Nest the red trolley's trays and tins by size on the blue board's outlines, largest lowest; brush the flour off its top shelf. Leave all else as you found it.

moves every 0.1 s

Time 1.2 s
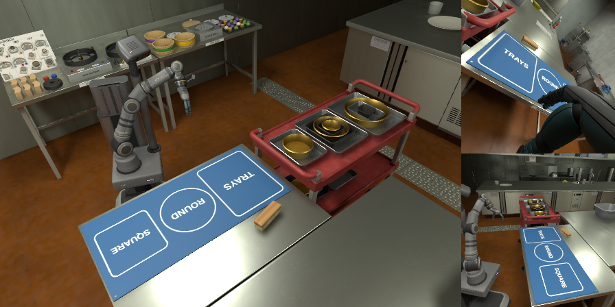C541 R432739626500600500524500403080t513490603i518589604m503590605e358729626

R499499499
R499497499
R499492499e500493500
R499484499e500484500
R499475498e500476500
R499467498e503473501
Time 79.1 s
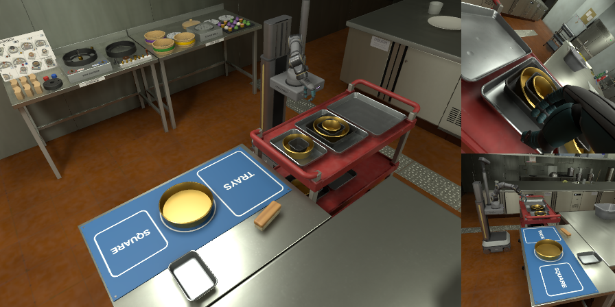C541 R599745650500600500558500419024t513521605i518558605m504557605e593704747

B502514500
B504528500
B506542500
B508553500
B509561500
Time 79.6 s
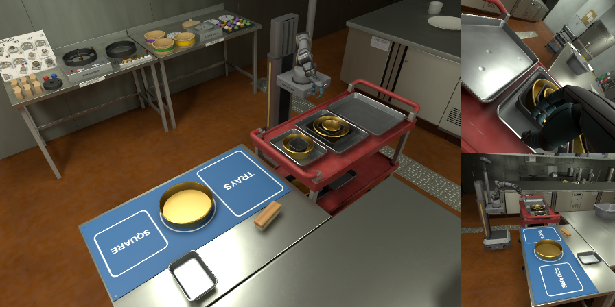C541 R615745659500600500558500419024t513521605i518558605m504557605e606704754

B510566500
B510567500
B510565500
B509558500
B508549500
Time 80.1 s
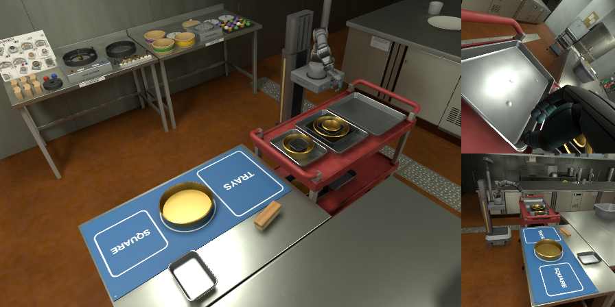C541 R644745674500600500558500419024t513521605i518558605m504557605e635704769

B506537500
B503523500
B501510500
hold
hold
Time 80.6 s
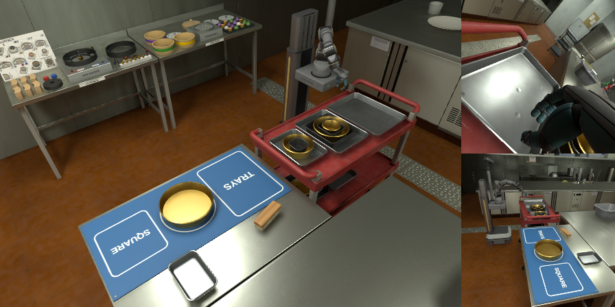C541 R651745677500600500558500419024t513521605i518558605m504557605e644705774

hold
hold
R504508503499500499500
R507518507498500498500
R513532513496499497500
R516541517494499496500
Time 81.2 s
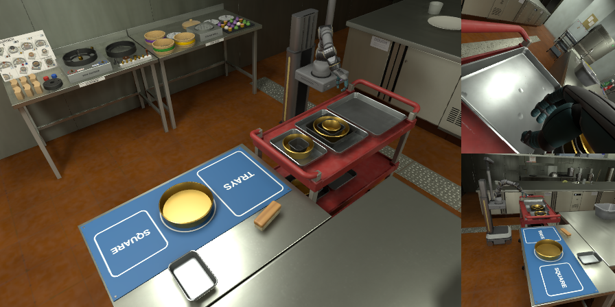C541 R652749679502600498558498419024t513521605i518558605m504557605e644703776

R517542518494499496500
R515537516495500496500
R510525511
hold
hold
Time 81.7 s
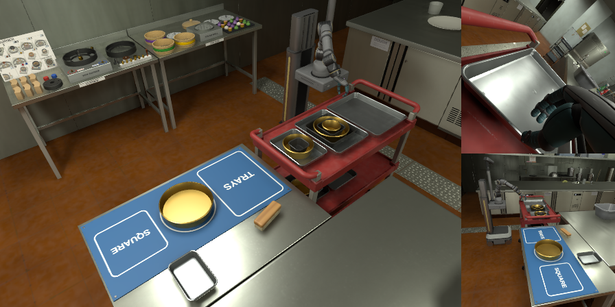C541 R657762683506600492558490419024t513521605i518558605m504557605e644699782

hold
hold
hold
R502507498
R503515497
R503522497
